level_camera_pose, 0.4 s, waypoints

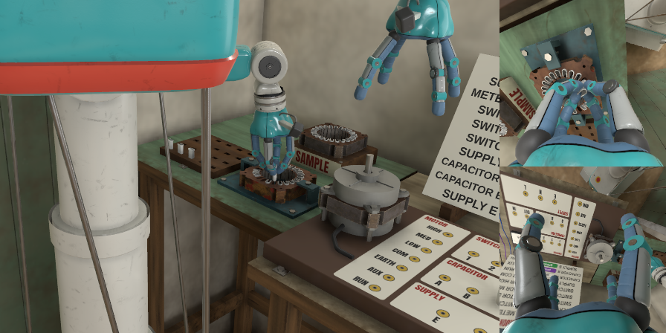R 231 212 780, 0 100 0, -28 0 96, 126, tips 0 -73 123, 72 0 123, 0 72 123, -72 0 123. L 75 462 1066, 13 99 2, -25 5 -97, 8, tips 0 11 122, 8 0 123, 0 -10 122, -7 0 123. Base. Camera 534, 2 40 92, 100 -6 0
R558553445500600500472500596126t500500500i500500500m500500500r500500500 L519615517513599502475505403008t500500500i500500500m500500500r500500500 B500500500

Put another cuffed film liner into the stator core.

L520615516501600501476501403000t500485491i475500482m500522485r521500485
